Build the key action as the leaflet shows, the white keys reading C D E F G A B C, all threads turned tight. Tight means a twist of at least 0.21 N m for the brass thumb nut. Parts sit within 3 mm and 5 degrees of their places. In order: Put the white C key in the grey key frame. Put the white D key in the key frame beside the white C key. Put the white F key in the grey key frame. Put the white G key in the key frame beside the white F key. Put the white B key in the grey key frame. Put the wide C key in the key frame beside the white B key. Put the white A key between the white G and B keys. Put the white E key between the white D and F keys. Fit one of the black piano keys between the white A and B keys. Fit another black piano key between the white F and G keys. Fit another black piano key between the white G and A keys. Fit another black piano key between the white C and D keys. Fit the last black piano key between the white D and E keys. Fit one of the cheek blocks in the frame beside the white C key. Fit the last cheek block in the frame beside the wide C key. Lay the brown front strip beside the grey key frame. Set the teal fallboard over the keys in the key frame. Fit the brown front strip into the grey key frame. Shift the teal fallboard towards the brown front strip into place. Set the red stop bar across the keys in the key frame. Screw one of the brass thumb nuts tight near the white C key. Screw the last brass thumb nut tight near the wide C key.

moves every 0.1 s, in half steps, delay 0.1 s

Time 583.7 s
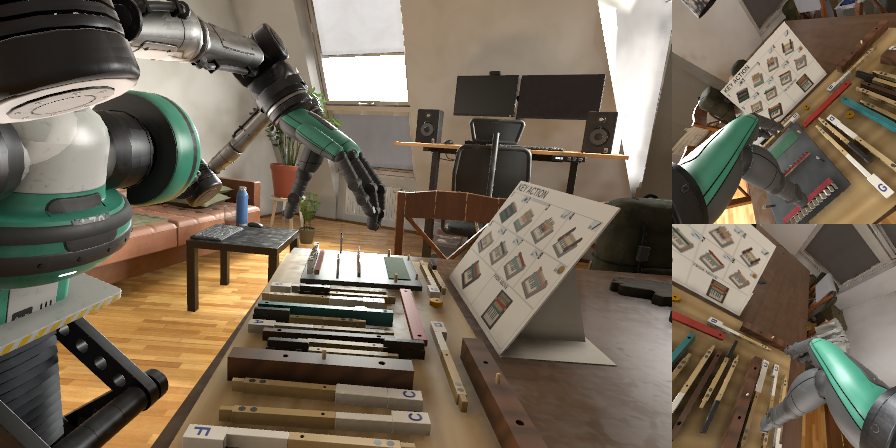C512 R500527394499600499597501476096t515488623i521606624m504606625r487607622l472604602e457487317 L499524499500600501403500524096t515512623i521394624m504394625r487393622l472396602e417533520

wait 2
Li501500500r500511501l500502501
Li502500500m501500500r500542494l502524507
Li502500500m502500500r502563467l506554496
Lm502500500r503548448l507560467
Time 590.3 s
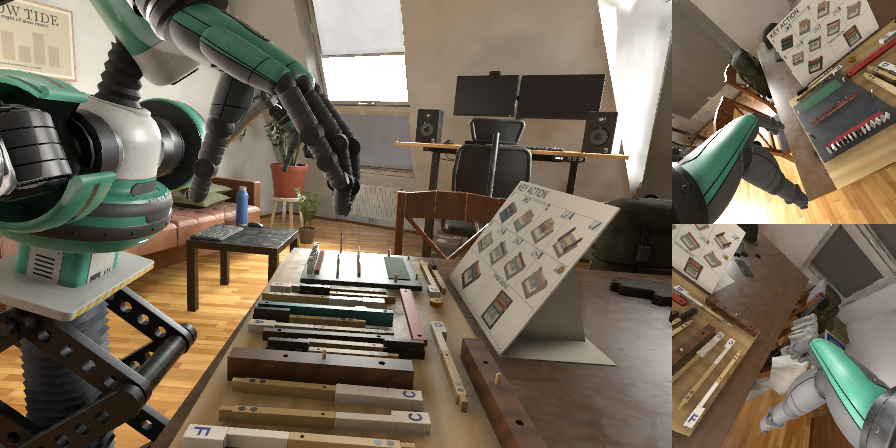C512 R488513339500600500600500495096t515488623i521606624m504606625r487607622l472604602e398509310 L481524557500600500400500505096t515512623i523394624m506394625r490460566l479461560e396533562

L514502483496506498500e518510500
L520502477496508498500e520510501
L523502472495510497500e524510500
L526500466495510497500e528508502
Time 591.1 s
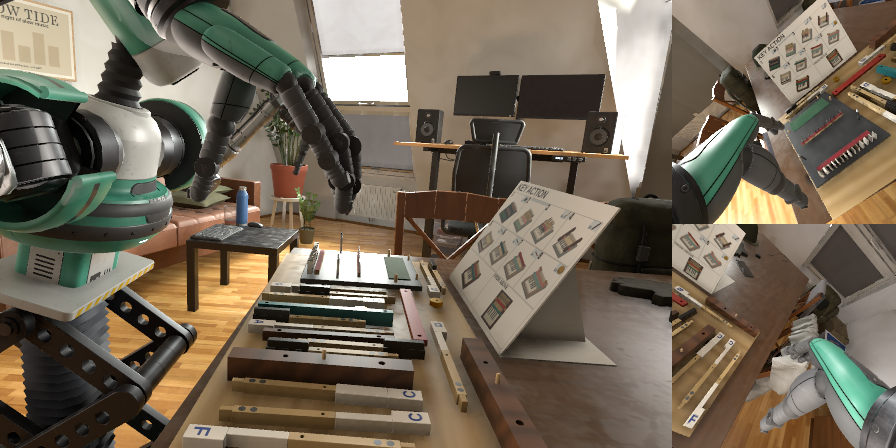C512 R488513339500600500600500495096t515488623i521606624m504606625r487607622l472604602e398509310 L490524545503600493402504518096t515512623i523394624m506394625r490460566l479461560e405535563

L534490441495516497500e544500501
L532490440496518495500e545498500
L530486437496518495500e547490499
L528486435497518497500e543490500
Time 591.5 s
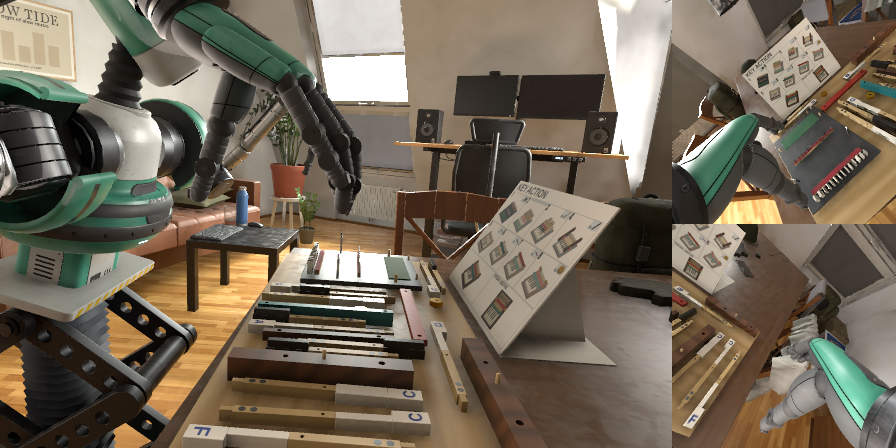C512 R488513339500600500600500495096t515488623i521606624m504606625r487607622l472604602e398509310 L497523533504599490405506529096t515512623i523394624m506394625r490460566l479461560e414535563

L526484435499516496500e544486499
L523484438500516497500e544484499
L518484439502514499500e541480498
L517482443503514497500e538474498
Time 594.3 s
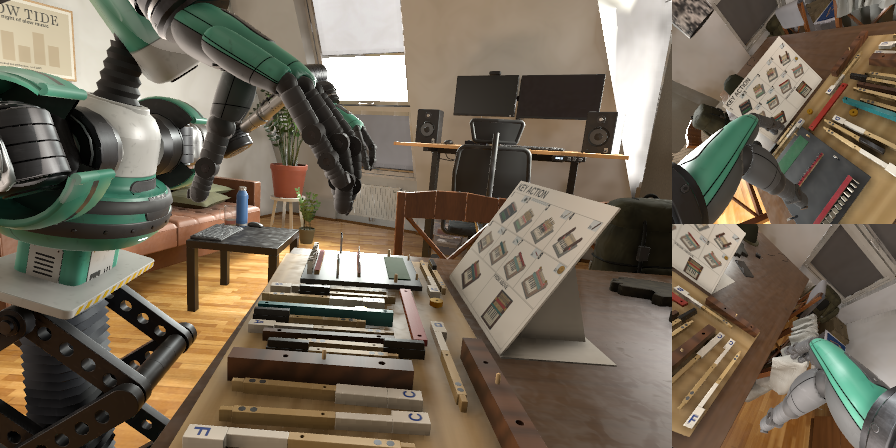C512 R488513339500600500600500495096t515488623i521606624m504606625r487607622l472604602e398509310 L506515508500600500408500539096t515512623i523394624m506394625r490460566l479461560e427506565

hold
hold
hold
L500504482500506500500t500495501i500509501m500506500
L496512459499512498500t500489501i500514501m500511500
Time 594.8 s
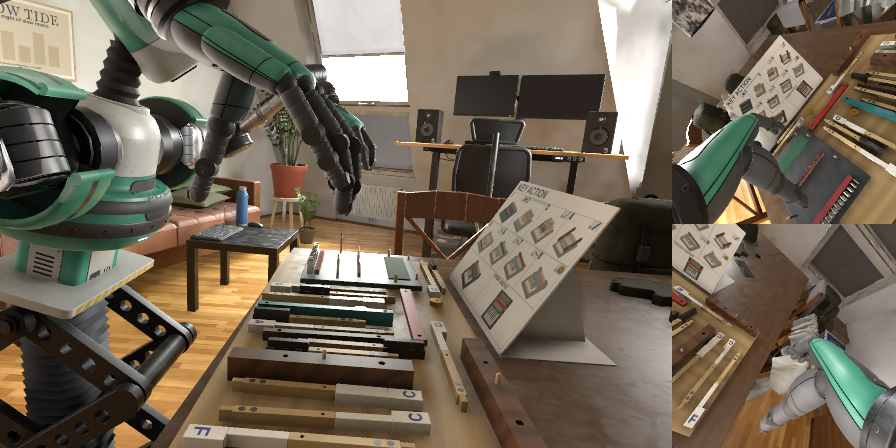C512 R488513339500600500600500495096t515488623i521606624m504606625r487607622l472604602e398509310 L506515508500600500408500539096t515512623i523395624m506394625r490460566l479461560e427506565

L492524424499518498500t500489501i501513500m500512500
L490530400499524498500t500488500i501511500m500512500
L489536382500530500500t500488500i500512500m500512500
L490538376499530498500t500488500i500512500m500512500
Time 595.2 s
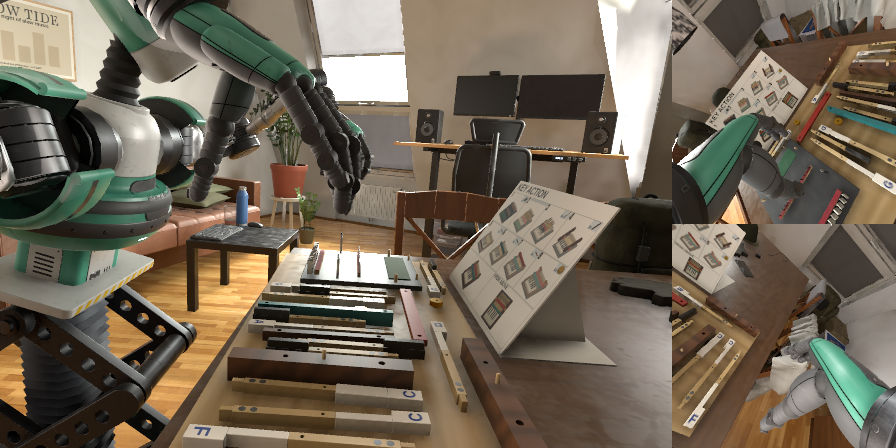C512 R488513339500600500600500495096t515488623i521606624m504606625r487607622l472604602e398508310 L505520492500600500414500551070t515497624i524413625m506410625r490460566l479461560e432507564

L489538375499530498500t500488500i500512500m500512500e576508465
L487538376499530498500t500489500i500512500m500512500e578506458
L487536379499530498500t500490500i500512500m500512500
L488538377499530498500t500490500i500505500m500512500
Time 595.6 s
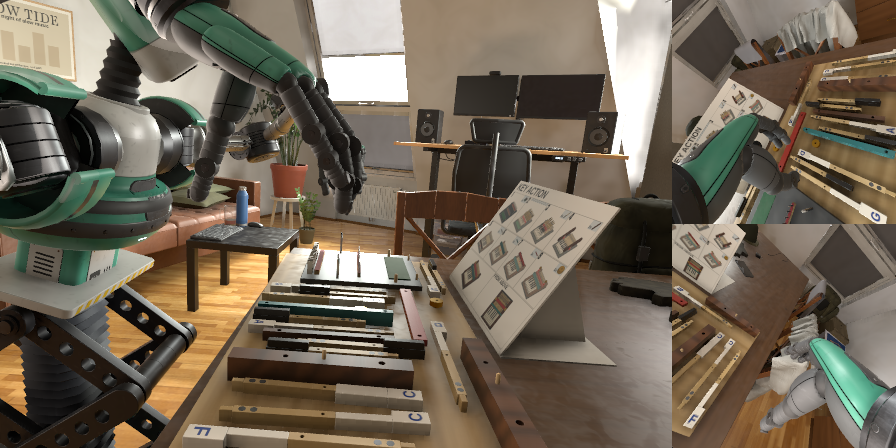C512 R488513339500600500600500495096t515488623i521606624m504606625r487607622l472604602e398508310 L503528467501600500427501568040t515482624i524429625m506426625r490460566l479461560e448508557

L490536376499532498500t500490500i500505500m500505500
L489538375497532500500t500498500i500501500m500502500
L488538377497530500500t501493498i499507499m500505498r500500499l500500499e569516418
L488538377497530497500t500498500i500501500m500503500r500499500l499500500e561514415
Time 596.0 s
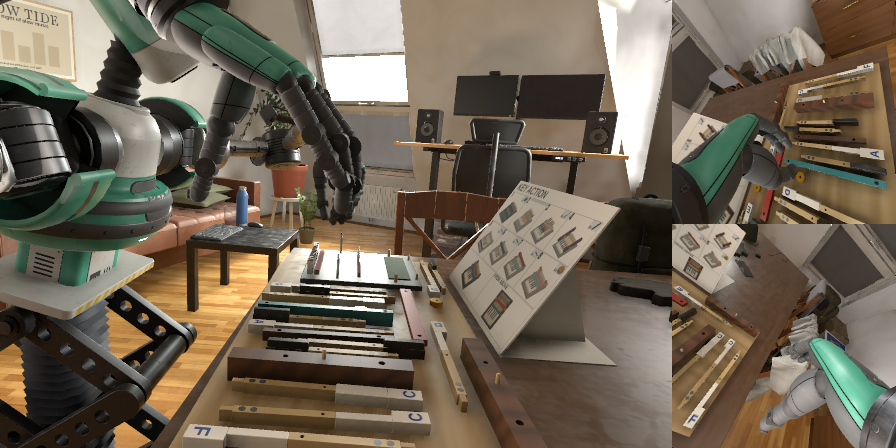C512 R488513339500600500600500495096t515488623i521606624m504606625r487607622l472604602e398509310 L502536442501600499443501582024t515474624i524435625m506434625r490460566l479461559e465512543

L490536376497530497500t500494499i500503499m500502499l500501500e556514409
L490538376496530498500t501484496i499507498m500507498r500499498l500500498e550518403
L491540378497530500500t499500500i500499500m501500500r500501500l501500500e544520398
L491538378497530500500m500497501r500501501e535520395
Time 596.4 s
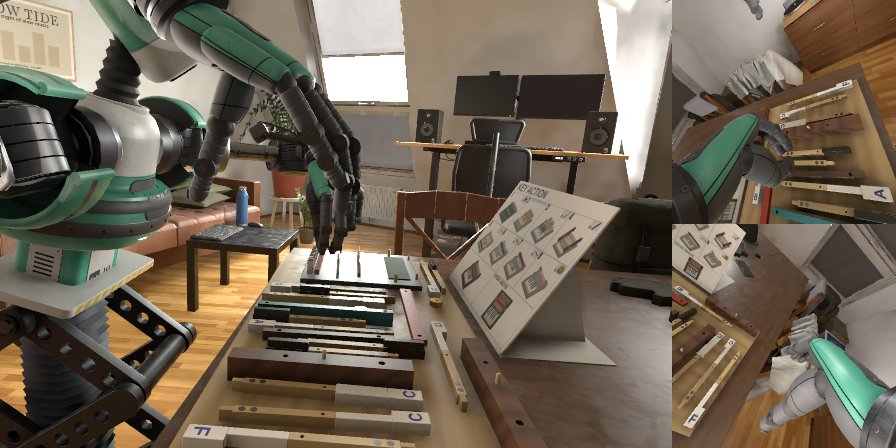C512 R488513339500600500600500495096t515488623i521606624m504606625r487607622l472604602e398508310 L500543417501600498462502592005t516462622i523442624m506440623r490459565l479461558e477514524

L490536376497530497500m500496502e526518390
L490538376497530497500l500500501e516518388
L490538376496530498500e508518384
L492542379497530500500e498520385
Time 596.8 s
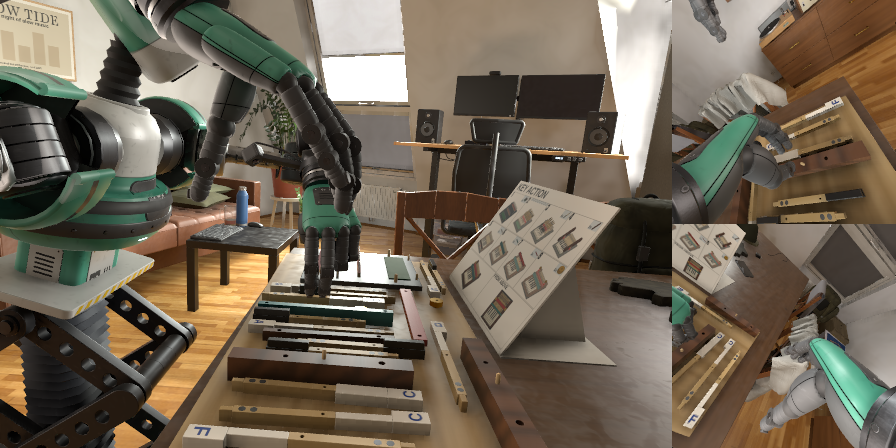C512 R488513339500600500600500495096t515488623i521606624m504606625r487607622l472604602e398508310 L498551392501600497482503598018t514470624i524437625m506436626r490460566l479461560e483518502

L494552396497526500500e491520399
L496564416496520498500e488508420
L498574443497514497500e491498447
L502574466497508497500e492502467
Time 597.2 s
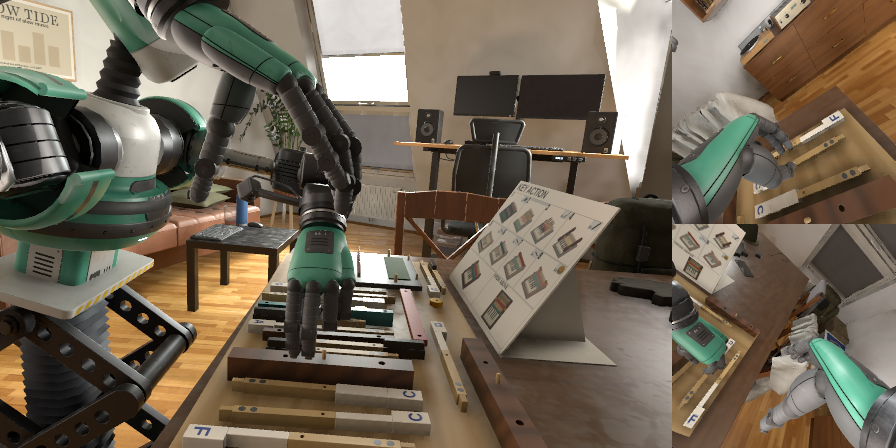C512 R488513339500600500600500495096t515488623i521606624m504606625r487607622l472604602e398508310 L496563372500600496500504600018t514470624i524437625m506436626r490460566l479461560e482521481

L504562486
L505546496
L502524499
L501508502500500500500
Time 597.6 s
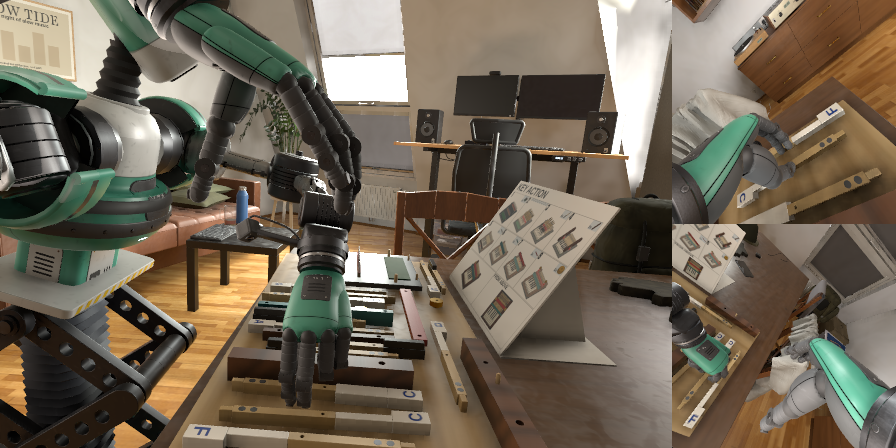C512 R488513339500600500600500495096t515488623i521606624m504606625r487607622l472604602e398508310 L496574369500600496502504600018t514470624i524437625m506436626r490460566l479461560e480523476

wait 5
L500498500
hold
hold
L505506503497498500500
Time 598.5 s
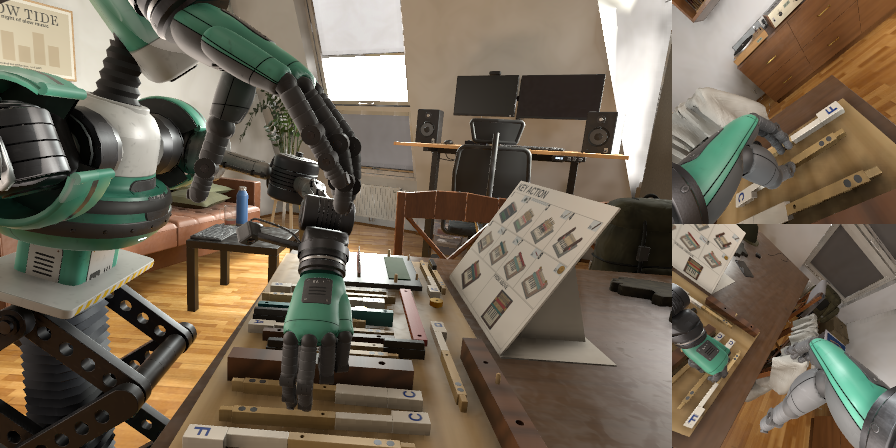C512 R488513339500600500600500495096t515488623i521606624m504606625r487607622l472604602e398508310 L496574369500600496502504600018t514470624i524437625m506436626r490460566l479461560e480523476

L511514504497496500500
L511522504
L506522500
L500522500
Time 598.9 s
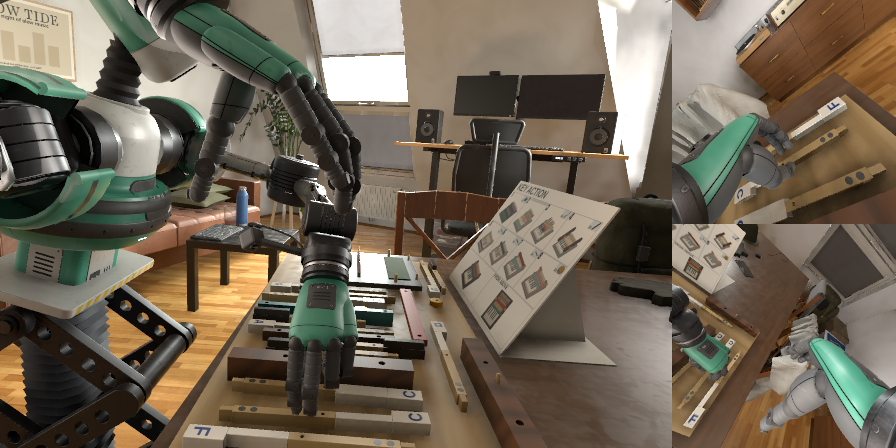C512 R488513339500600500600500495096t515488623i521606624m504606625r487607622l472604602e398508310 L498577369500600495500505600018t514470624i524437625m506436626r490460566l479461560e480525477

L497520500
L498512501
hold
hold
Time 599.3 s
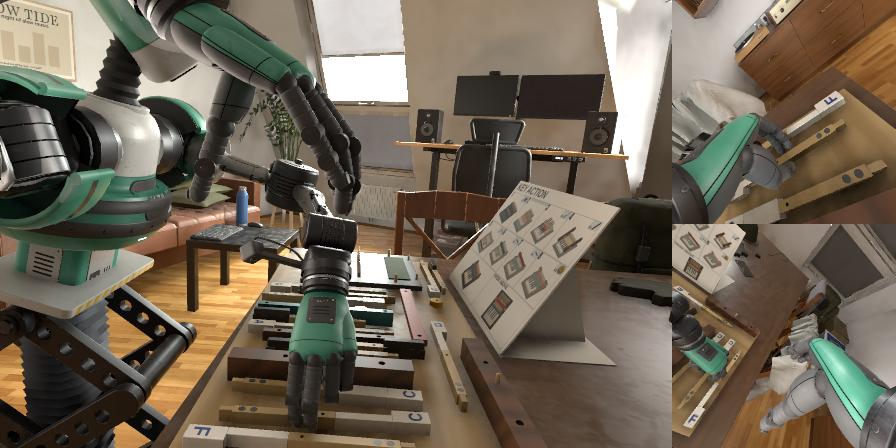C512 R488513339500600500600500495096t515488623i521606624m504606625r487607622l472604602e398508310 L498581369500600495500505600018t514470624i524437625m506436626r490460566l479461560e479527476

hold
Lt501496501i500504501m500506500
hold
L500500500498500501500t500496500i500505500m500506500
Lt500494500i500507500m500506500
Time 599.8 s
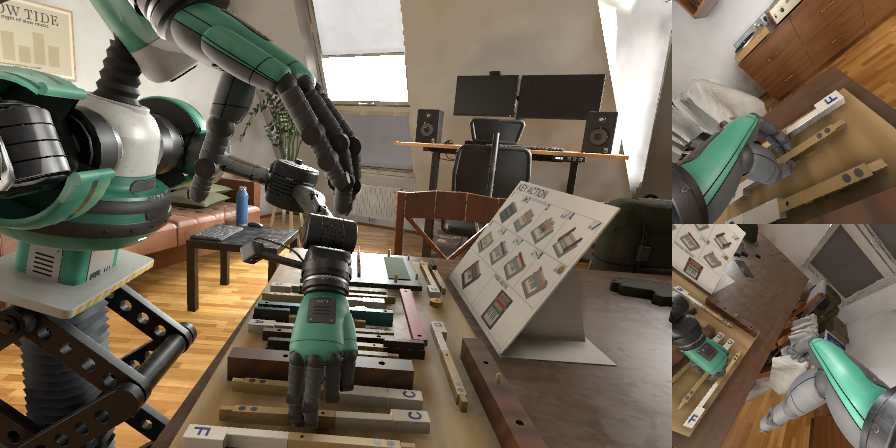C512 R488513339500600500600500495096t515488623i521606624m504606625r487607622l472604602e398508310 L498581369500600495500505600011t515467625i524440626m506441626r490460566l479461560e479527477

Lt500499499i500507499m500501499
Lt500496499i499502499m500503498
Lt501490497i499503498m500504497r500499498l500499498
Lt501488496r500500497l501500497
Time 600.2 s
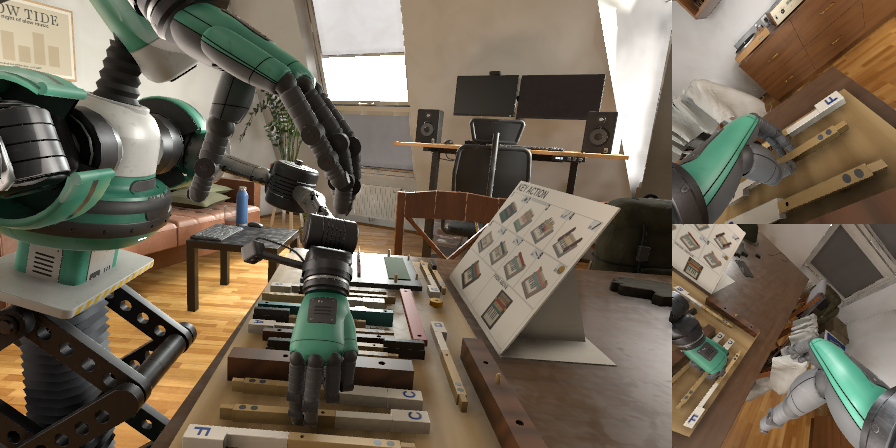C512 R488513339500600500600500495096t515488623i521606624m504606625r487607622l472604602e398508310 L498581369500600494500506600009t515467625i524443626m507443625r490460566l479461560e479527477

L500488500m499504498r500500497l501500497
L500470500t501491497i499504498m499505498r500500497l501500497
L500440503i499505498r500500497e510466505
L500408506r500500497l500500498e512450511
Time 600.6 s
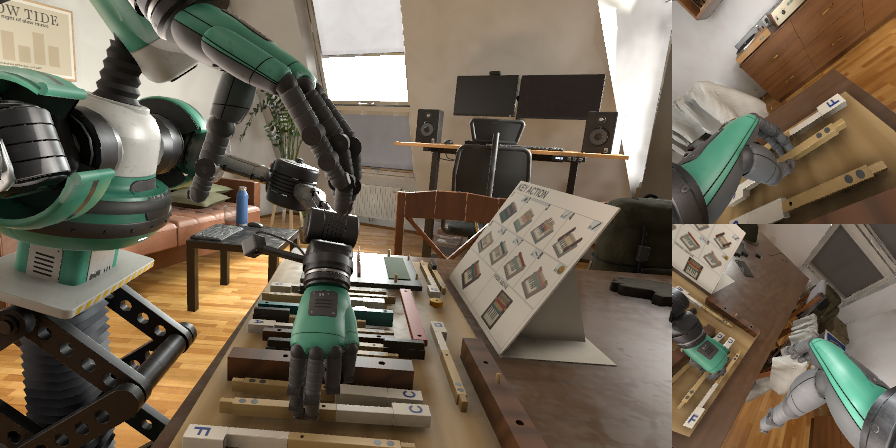C512 R488513339500600500600500495096t515488623i521606624m504606625r487607622l472604602e398508310 L498577369500600494500506600008t515466624i524442625m506442625r491460562l479461556e480526477

L504398529r500500497l500500498
L507412566
L513444603r499499497l500499498
L517474629e506492619
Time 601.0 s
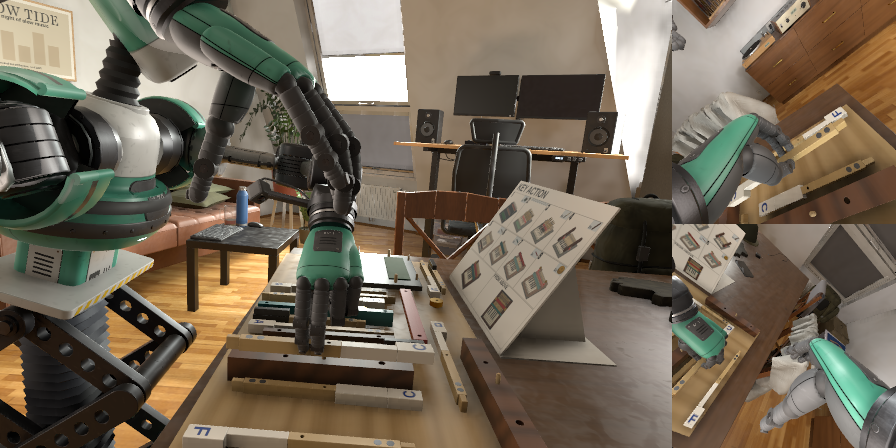C512 R488513339500600500600500495096t515488623i521606624m504606625r487607622l472604602e398508310 L499559377500600493500507600008t515466624i524442625m506443625r491460559l479460553e483518484

L519494640501502502500
L520500644r500499499l500499499
L517502644
L517504644e462506621
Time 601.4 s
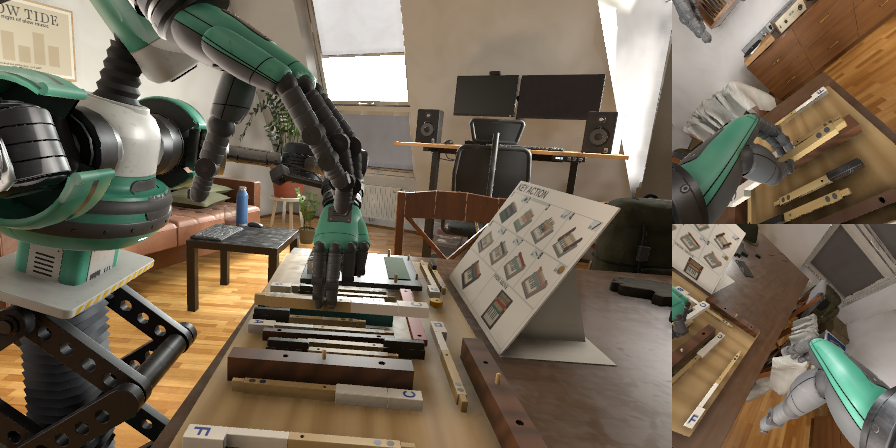C512 R488513339500600500600500495096t515488623i521606624m504606625r487607622l472604602e398508310 L503557405501600493501507600008t515466624i524443625m506443625r490459557l478459552e482518509

L519502646r500499499e453500613
L519502646e445500607
L519500646501502502500e438502597
L519504646e433502588
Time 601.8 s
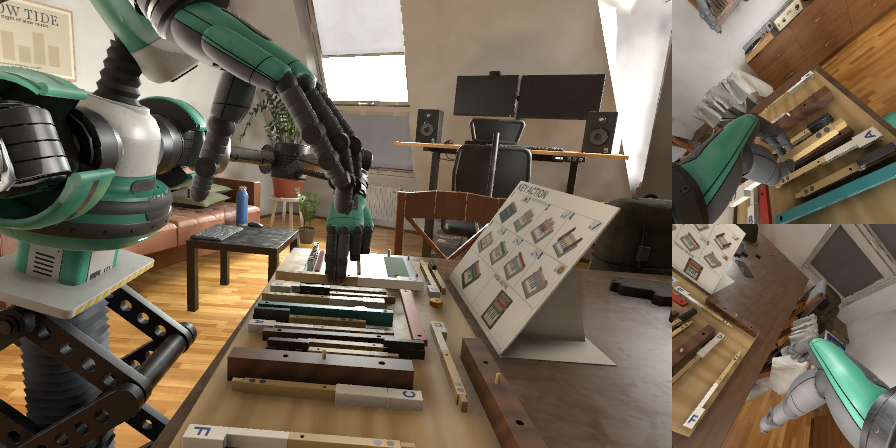C512 R488513339500600500600500495096t515488623i521606624m504606625r487607622l472604602e398508310 L506557434501600493501507600008t515466624i524442625m506443625r490458556l478459551e472519532

L520502644e431498579
L519504646503502503500e432496568
L519504646e432496559
L520502644e436490551
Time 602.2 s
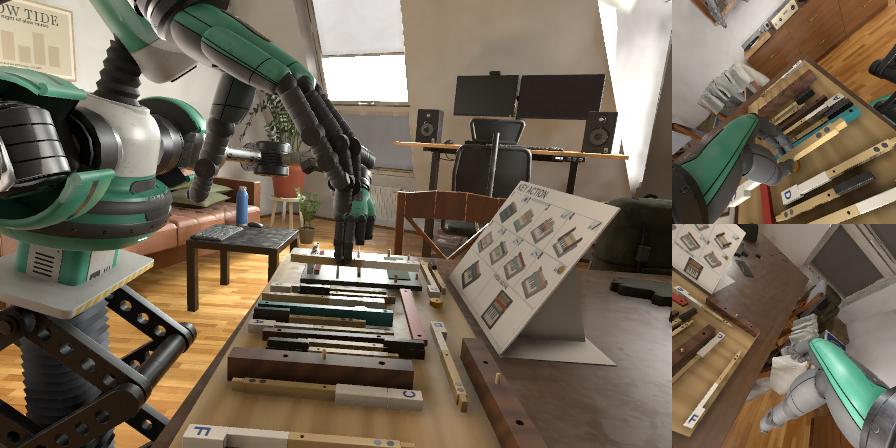C512 R488513339500600500600500495096t515488623i521606624m504606625r487607622l472604602e398509310 L509558463500600494502506600008t515466624i524443625m506443625r490458556l478459551e458519549

L520504642e443486542
L521502636503502500500
L516510619
L511524594
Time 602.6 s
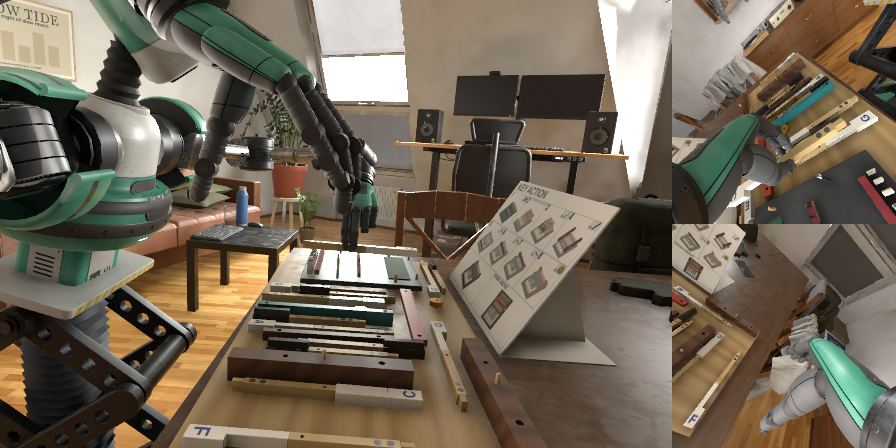C512 R488513339500600500600500495096t515488623i521606624m504606625r487607622l472604602e398509310 L513558490500600495503505600008t515466624i524443625m506443625r490458556l478459551e446516558

L507536563
L504538531
L502530509
L500516500500500500500
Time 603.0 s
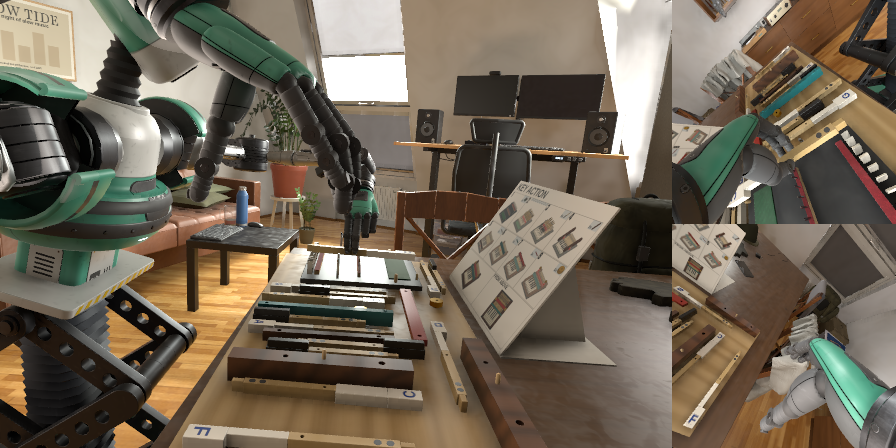C512 R488513339500600500600500495096t515488623i521606624m504606625r487607622l472604602e398509310 L514564501500600495503505600008t515466624i524443625m506443625r490458556l478459551e442517560

hold
hold
hold
L500500500500502500500
L500504503502504499500
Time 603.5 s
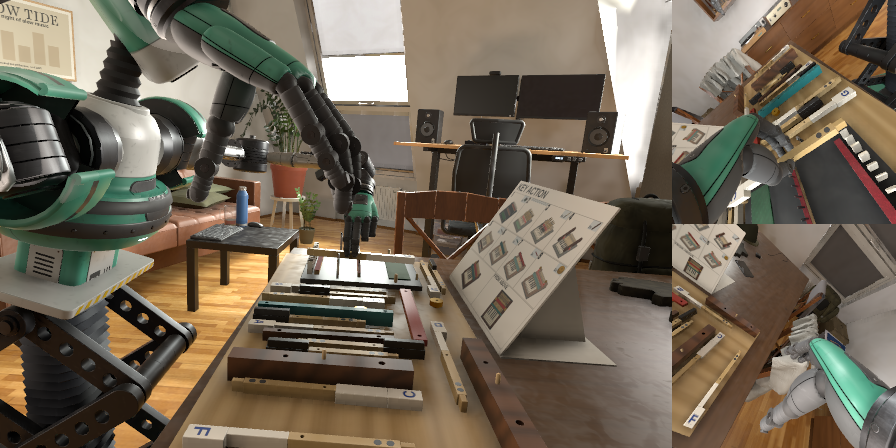C512 R488513339500600500600500495096t515488623i521606624m504606625r487607622l472604602e398509310 L514566501500600495503505600008t515466624i524442625m506443625r490458556l478459551e442518560

L500508503
L498510501500502500500
L498510501499502498500
L500510500
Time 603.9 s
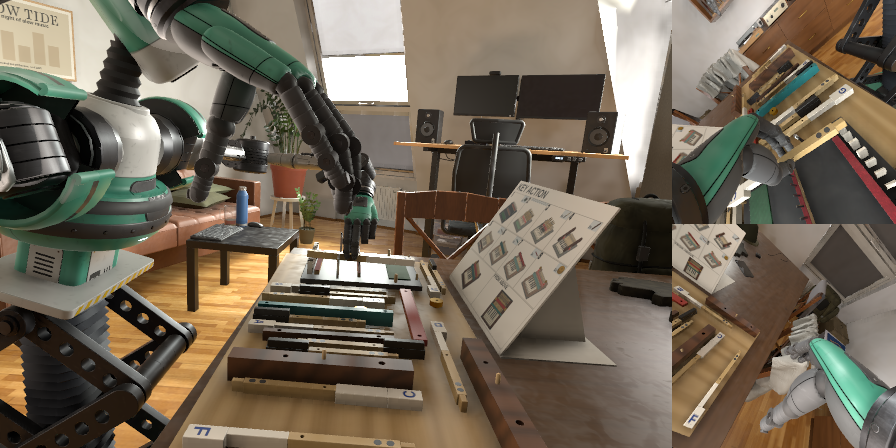C512 R488513339500600500600500495096t515488623i521606624m504606625r487607622l472604602e398509310 L514567501500600495505505600008t515466624i524442625m506443625r490458556l478459551e442518559

L500512500500500500500
L500512500
L500512500
L500510500m500504499r500499500
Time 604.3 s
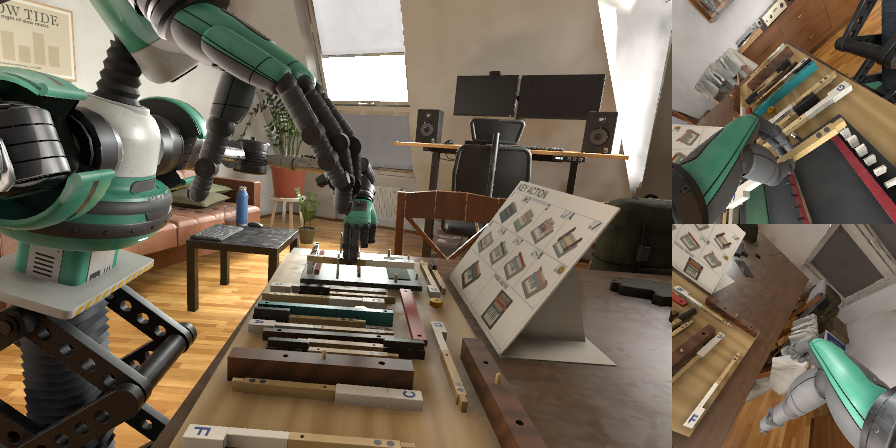C512 R488513339500600500600500495096t515488623i521606624m504606625r487607622l472604602e398509310 L514570502500600495506505600008t515466624i524443625m506443625r490458556l478459551e442519559

L499510498
L499512498
L499512498
hold
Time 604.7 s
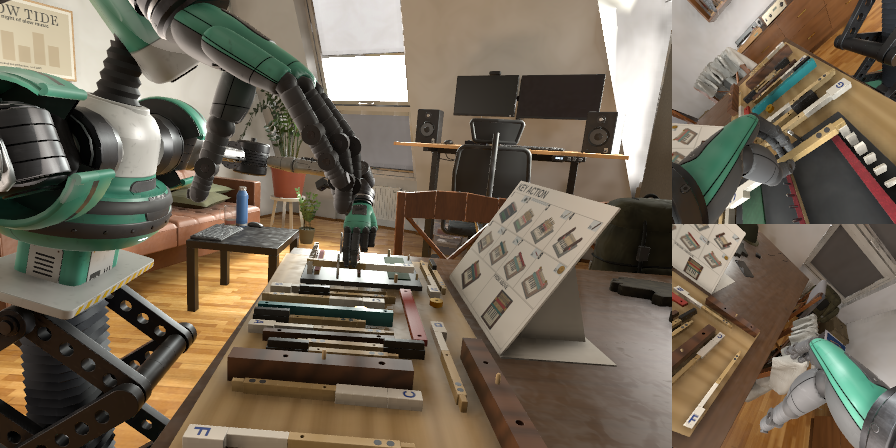C512 R488513339500600500600500495096t515488623i521606624m504606625r487607622l472604602e398509310 L514572502500600495506505600008t515466624i524443625m506443626r490457556l478459551e442519559

hold
hold
Lt500493498i499503499m500502499
Lt500498500i500501500m500501500
Lt500501500i500499500m500499500
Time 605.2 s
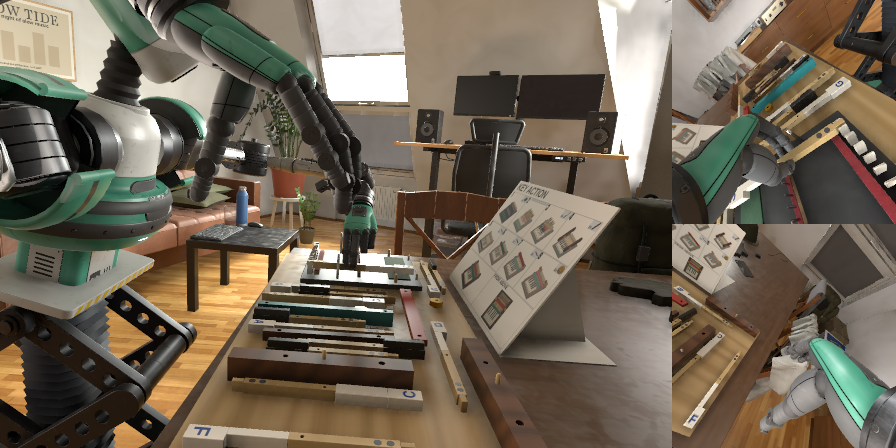C512 R488513339500600500600500495096t515488623i521606624m504606625r487607622l472604602e398509310 L514573502500600495506505600009t515467624i524443625m507443626r490457556l478459551e442519559

Lt500501500i500498500m500498500
Lt500501500i500498500m500498500
Lt500502500i500497500m500497500
Lt500503500i500496500m500496500
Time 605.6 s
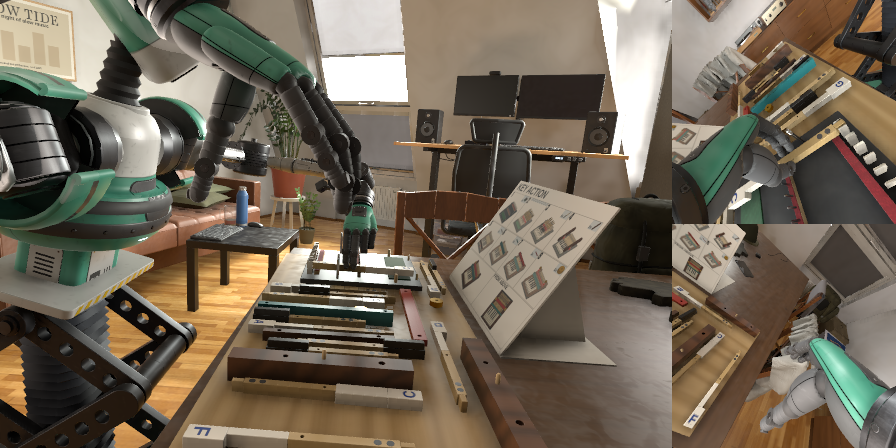C512 R488513339500600500600500495096t515488623i521606624m504606625r487607622l472604602e398509310 L514573501500600495506505600013t515469625i524441625m507441626r490457556l478459551e442519559

hold
Lt500500499m500497500r500502504l500501504
Lt500499500i500499500r500501504l500501503
Lr500501507l501503504
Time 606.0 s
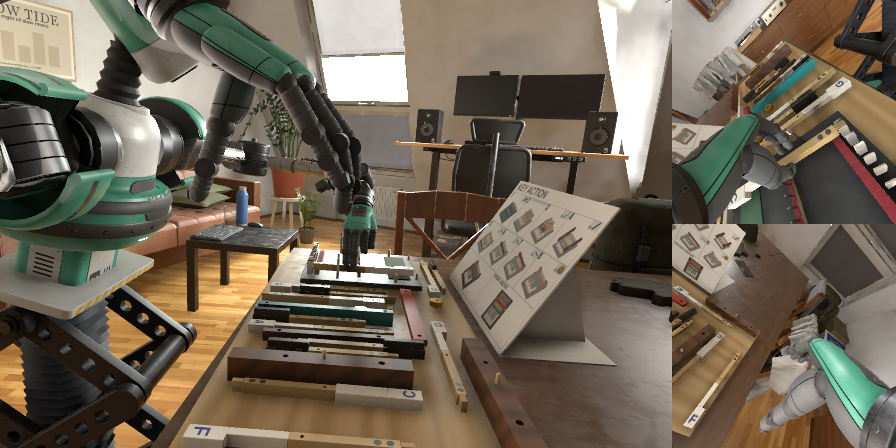C512 R488513339500600500600500495096t515488623i521606624m504606625r487607622l472604602e398509310 L514573501500600495506505600019t515471624i524437625m507437626r490459559l478459553e442519559

Lr500501505l501501504
Lr500501504l500500504
hold
L500494500r500500502l500500502
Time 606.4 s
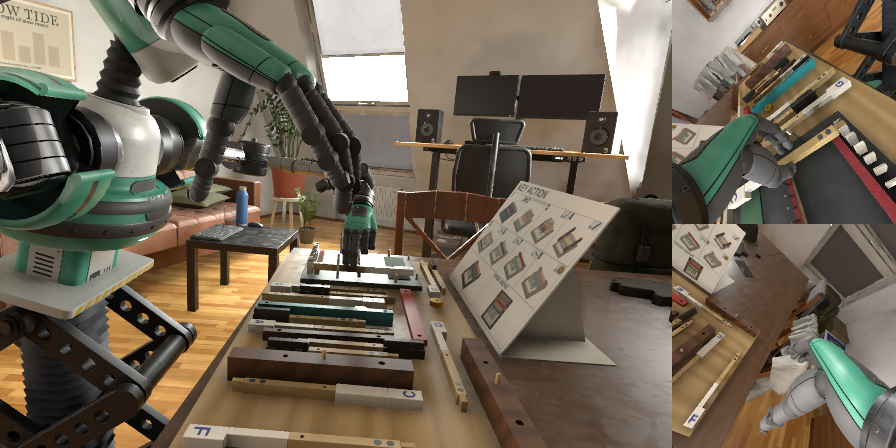C512 R488513339500600500600500495096t515488623i521606624m504606625r487607622l472604602e398509310 L514573501500600495506505600019t515470625i524437625m507436626r490460565l478461558e442519559

L498478501
L495458497
L480436480
L462428459
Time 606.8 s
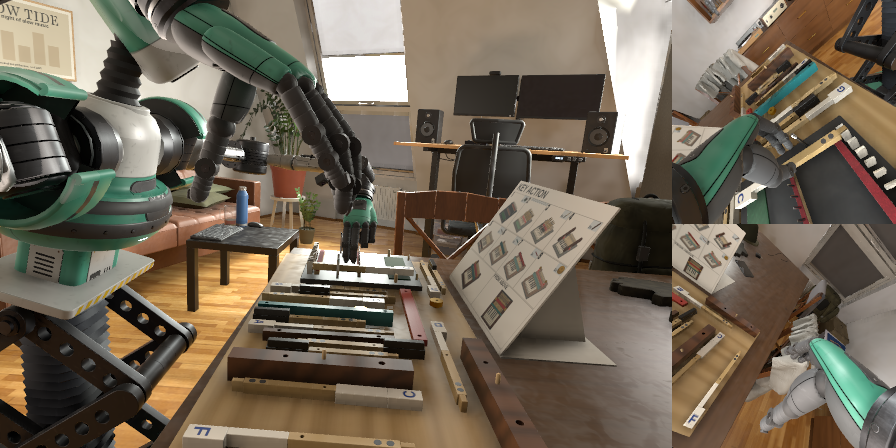C512 R488513339500600500600500495096t515488623i521606624m504606625r487607622l472604602e398509310 L513567501500600495506505600019t515470625i524437625m507436626r490460566l479461560e442519559

L438446432500498500500
L419474414
L407494400498498501500e481490509
L405502400498498501500e490494504
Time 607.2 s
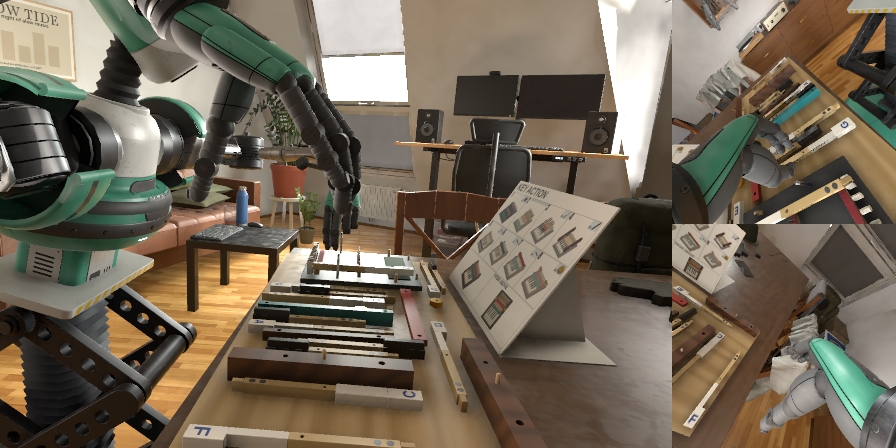C512 R488513339500600500600500495096t515488623i521606624m504606625r487607622l472604602e398509310 L500558487501600496505504600019t515470625i524437625m507436626r490460566l479461560e438516561

L411514408498498501500e498496501
L426532421e507508496
L451556447498498501500
L472568468
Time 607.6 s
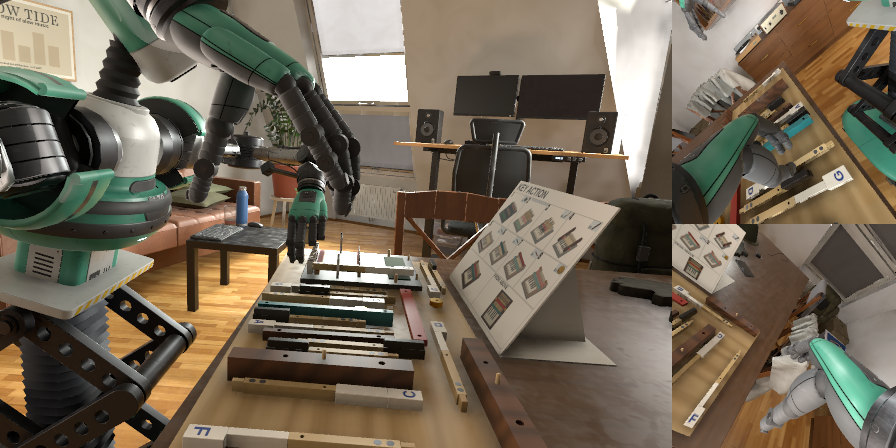C512 R488513339500600500600500495096t515488623i521606624m504606625r487607622l472604602e398509310 L484563469500600496504504600019t515470625i524437625m507436626r490460566l479461560e438515562

L488562489
L497542497
L500522500
hold
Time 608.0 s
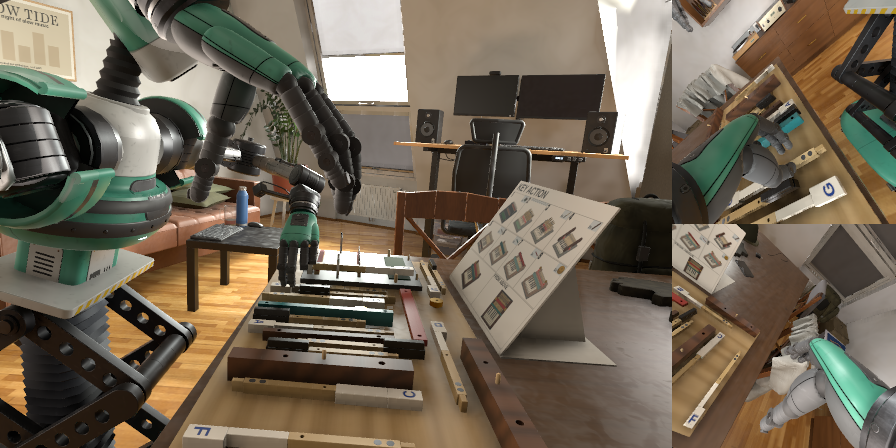C512 R488513339500600500600500495096t515488623i521606624m504606625r487607622l472604602e398508310 L482574466500600495503505600019t515470625i524437625m507436626r490460566l479461560e439519561

hold
hold
L501508504
L504516505
L503524503
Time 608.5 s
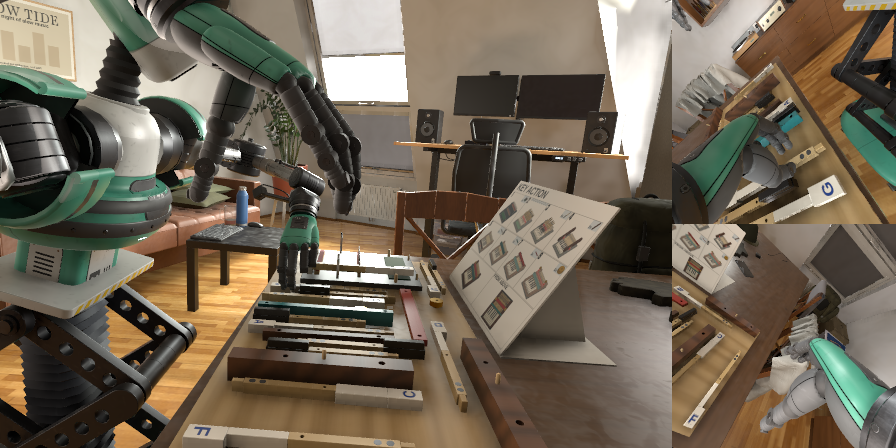C512 R488513339500600500600500495096t515488623i521606624m504606625r487607622l472604602e398508310 L482575467500600495503505600019t515470625i524437625m507436626r490460566l479461560e439519561

L501524502499500498500
L500524500
L500520500
L500512500
